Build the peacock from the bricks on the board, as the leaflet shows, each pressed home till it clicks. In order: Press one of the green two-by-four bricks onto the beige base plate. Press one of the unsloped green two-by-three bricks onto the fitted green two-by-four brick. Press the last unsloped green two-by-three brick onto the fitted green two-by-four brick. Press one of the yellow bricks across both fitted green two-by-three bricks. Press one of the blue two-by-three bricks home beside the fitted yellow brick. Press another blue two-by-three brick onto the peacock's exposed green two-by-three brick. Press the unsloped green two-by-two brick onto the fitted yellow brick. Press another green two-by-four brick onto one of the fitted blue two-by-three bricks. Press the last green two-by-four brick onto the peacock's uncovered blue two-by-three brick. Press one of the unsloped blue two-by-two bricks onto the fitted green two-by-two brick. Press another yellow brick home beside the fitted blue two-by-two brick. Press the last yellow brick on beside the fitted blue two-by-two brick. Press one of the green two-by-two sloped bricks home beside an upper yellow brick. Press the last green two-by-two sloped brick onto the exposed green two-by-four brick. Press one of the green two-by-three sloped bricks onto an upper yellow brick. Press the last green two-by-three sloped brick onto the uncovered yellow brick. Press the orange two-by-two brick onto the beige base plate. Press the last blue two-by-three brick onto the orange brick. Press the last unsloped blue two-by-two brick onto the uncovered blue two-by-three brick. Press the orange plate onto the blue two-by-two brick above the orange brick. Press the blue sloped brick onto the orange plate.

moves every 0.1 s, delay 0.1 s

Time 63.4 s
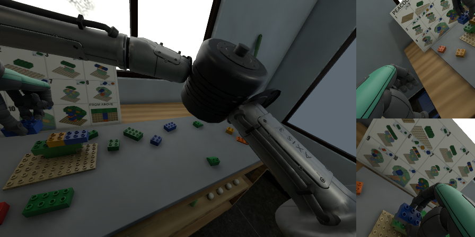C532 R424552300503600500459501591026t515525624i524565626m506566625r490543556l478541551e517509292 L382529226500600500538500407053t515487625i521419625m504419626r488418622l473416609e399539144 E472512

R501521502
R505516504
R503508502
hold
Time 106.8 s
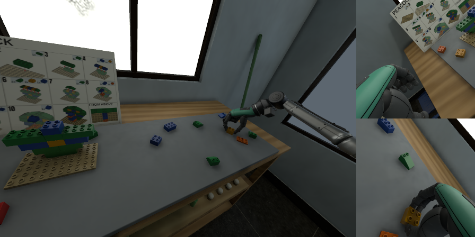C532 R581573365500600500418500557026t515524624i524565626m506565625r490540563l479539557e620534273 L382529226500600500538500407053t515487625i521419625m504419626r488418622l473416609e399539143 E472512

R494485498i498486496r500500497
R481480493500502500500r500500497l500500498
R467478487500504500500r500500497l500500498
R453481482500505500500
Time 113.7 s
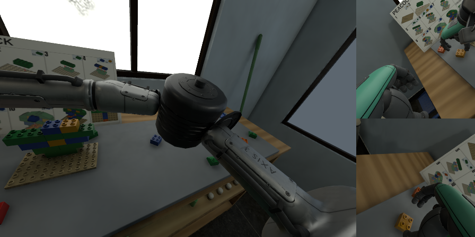C532 R408565278500600500416500555054t514512624i524581625m507581625r490540566l478539560e510520290 L382529226500600500538500407053t515487625i521419625m504419626r488418622l473416609e399539144 E472512

R503507500
R506514500499499500500
R505516500
R502514500
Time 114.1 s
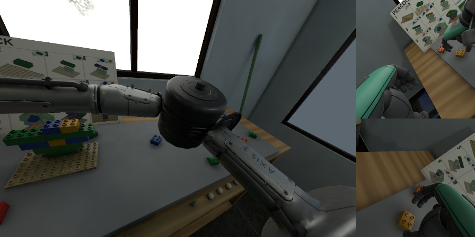C532 R410569278500600500416501554054t514512624i524581625m507581625r490540566l478539560e511523292 L382529226500600500538500407053t515487625i521419625m504419626r488418622l473416609e399539144 E472512

R501511500
R500509500
R500505500
hold
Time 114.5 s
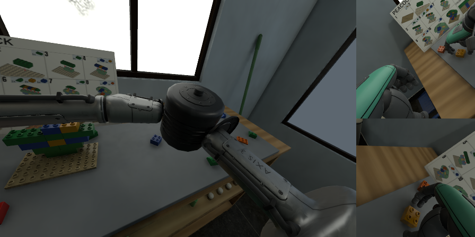C532 R410573278500600500416501554054t514512624i524581625m507581625r490540566l478539560e511525293 L382529226500600500538500407053t515487625i521419625m504419626r488418622l473416609e399539144 E472512

hold
Rt501503500i500497500m500497500
Rt501505500i500495500m500495500
Ri500495500
Rt500505500i500495500m500495500
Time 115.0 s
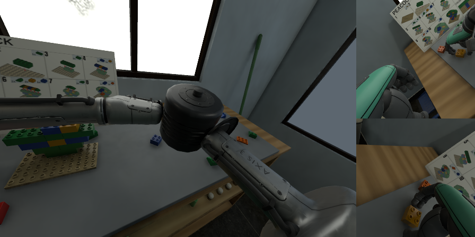C532 R410574278500600500416501554046t515516624i524577625m507577625r490540566l478539560e511525293 L382529226500600500538500407053t515487625i521419625m504419626r488418622l473416609e399539144 E472512

Rt500504500i500495500m500495500
Rt500504500i500495500
Rt500504500i500495500m500495500
Rt500504500i500495500m500495500
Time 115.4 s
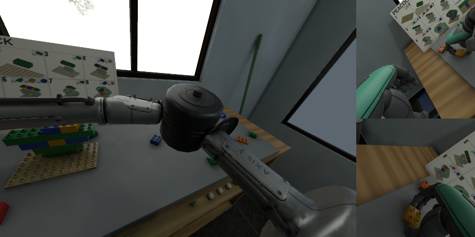C532 R410574278500600500416501554036t515520624i524571625m507572625r490540566l478539560e511525293 L382529226500600500538500407053t515487625i521419625m504419626r488418622l473416609e399539144 E472512

Rt500504500i500495500
Rt500504500i500495500m500495500
Rt500505500i500495500m500495500
Rt500501500i500499500m499500500
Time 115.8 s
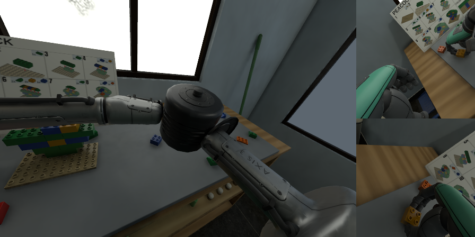C532 R410573278500600500416501554028t515523625i524566626m507567626r490540566l478539560e511525293 L382529226500600500538500407053t515487625i521419625m504419626r488418622l473416609e399539144 E472512

Rt500510498i499496499m499497499r500500499l501500499
Rt501520495i499492498m499493497r500500497l501500497
Rt502526492i498488496m500489496
Rr500500497
Rt503525492i498486496m500487495r500500497l500500498
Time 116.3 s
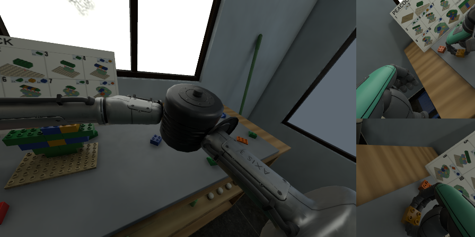C532 R410574278500600500416501554026t515526624i523567625m507567625r491540562l479539557e511525293 L382529226500600500538500407053t515487625i521419625m504419626r488418622l473416609e399539144 E472512

Rl500500498
Rr500500497l500500498
Rr500500497l501501498
hold
Rr499501497l500501498
hold
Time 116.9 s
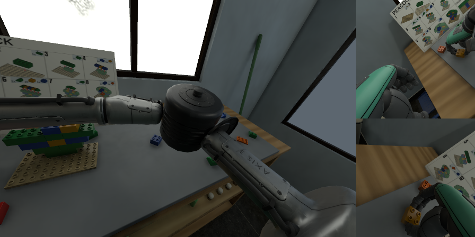C532 R410574278500600500416501554025t515525624i523566626m507567625r490541558l479541553e511525293 L382529226500600500538500407053t515487625i521419625m504419626r488418622l473416609e399539144 E472512

Rl500500498
hold
Rr500501499l500501498
hold
R500498500
R500491500r500502499
R500480500e501488498
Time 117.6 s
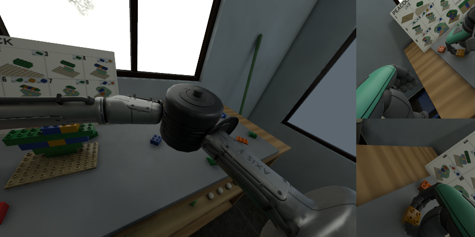C532 R410572278500600499416501554025t515525624i523566626m507567625r490542556l478542551e511524292 L382529226500600500538500407053t515487625i521419625m504419626r488418622l473416609e399539143 E472512

R501464501e502481497
R503452504501502500500e502479496
R508453513501509500500e504480497
R513462523500516500500e506479498
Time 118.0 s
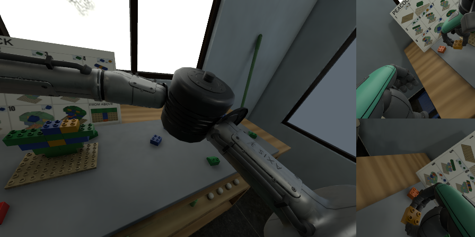C532 R412553282500600500421500562025t515525624i523566626m507567625r490543556l478542551e512516291 L382529226500600500538500407053t515487625i521419625m504419626r488418622l473416609e399539144 E472512

R520473534500523499500
R524483541500528499500
R524492539500526499500
R521501532501521499500
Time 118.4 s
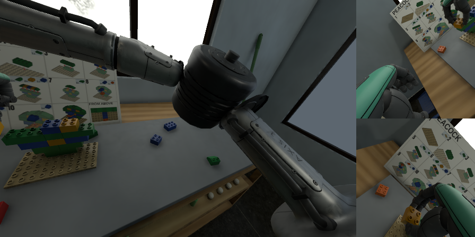C532 R421546296501600500446501584025t515525624i523566626m507567625r490543556l478542551e517510292 L382529226500600500538500407053t515487625i521419625m504419626r488418622l473416609e399539144 E472512

R514506520501513499500
R508508509
R503505503500501500500
R501502501
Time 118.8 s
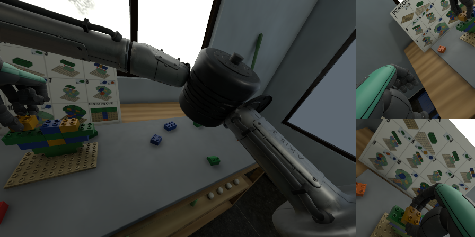C532 R425548302501600500456500590025t515525624i523566626m507567625r490543556l478542551e519511294 L382529226500600500538500407053t515487625i521419625m504419626r488418622l473416609e399539144 E472512

hold
hold
R503501500500501501500
R506502501500501502500
R506503502
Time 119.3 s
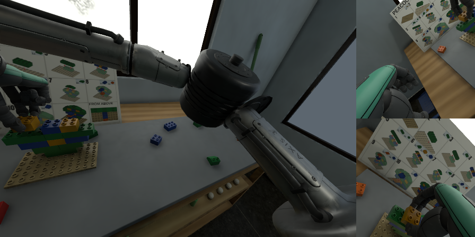C532 R426549302500600500457500590025t515525624i523566626m507567625r490543556l478542551e520512295 L382529226500600500538500407053t515487625i521419625m504419626r488418622l473416609e399539144 E472512

R505503503e505497502
R502503501e504498501
R501502500
R501503500
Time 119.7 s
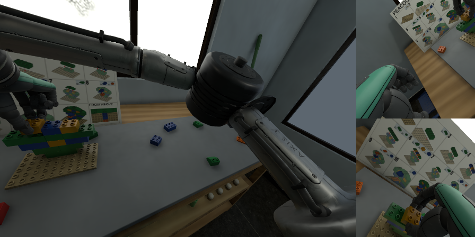C532 R427551303499600500457500590025t515525624i523566626m507567625r490543556l478542551e522512296 L382529226500600500538500407053t515487625i521419625m504419626r488418622l473416609e399539144 E472512

R500502501
R500503500
R501505500
R501507500
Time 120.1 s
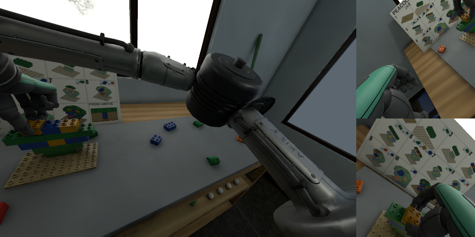C532 R427552303499600500457499590025t515526624i523566626m507566625r490543556l478542551e522512297 L382529226500600500538500407053t515487625i521419625m504419626r488418622l473416609e399539144 E472512

R501508500
R501508500
hold
hold
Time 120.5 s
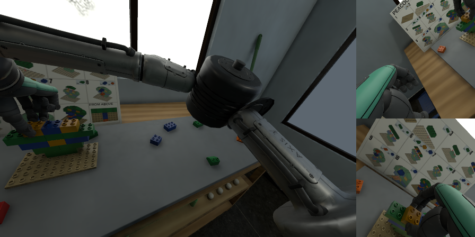C532 R427553303499600500457499590025t516526624i523566626m507566625r490543556l478542551e522513297 L382529226500600500538500407053t515487625i521419625m504419626r488418622l473416609e399539144 E472512

R500503500t501519495i499490497m499491497
R500501500500500500500t500506499i500496499m500497499
R501500500t500499500i500501500m500501500
R501498500t500499500m500501500
R500490499t500499500i499502500m500502500
R500480499t500498500i500502500m500502500
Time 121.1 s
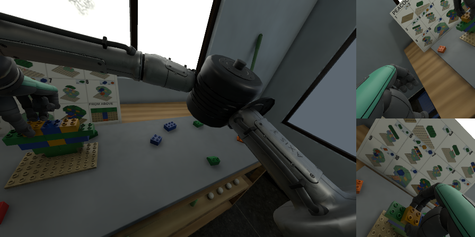C532 R427552303499600500457499590029t516523625i524568626m507568625r490543556l478542551e522512296 L382529226500600500538500407053t515487625i521419625m504419626r488418622l473416609e399539144 E472512

R505469499500497500500t500495500i500507500m500505500r500499501l500499501
R514466500500494500500t500490500i500511500m500511500r500499502e516486503
R533479503500488500500t500490500i500511500m500511500r500498506l500499504e538493515
R551496505500483500500r500499504l501497505e559504524
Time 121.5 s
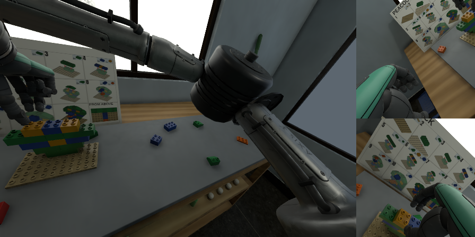C532 R431540303498600501451499587044t516517625i523576626m507576625r490542557l478541551e530508299 L382529226500600500538500407053t515487625i521419625m504419626r488418622l473416609e399539143 E472512

R562511507500480500500t500497500r500499503l501498506e571516525
R566514508500478499500m499501500r500498503l501499504e576521518
R567515507499477499500r500498503l500501503e580525509
R568515507499477499500r500499503l500500502e579525498
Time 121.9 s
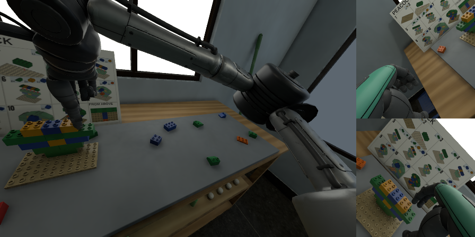C532 R458544306499600501427498568054t515512625i523581626m506581625r490540562l479539558e562516306 L382529226500600500538500407053t515487625i521419625m504419626r488418622l473416609e399539143 E472512

R568516507499478499500r500500502
R568515507499478499500
R568517507499477499500r500501501
R568516508500477499500r500501501
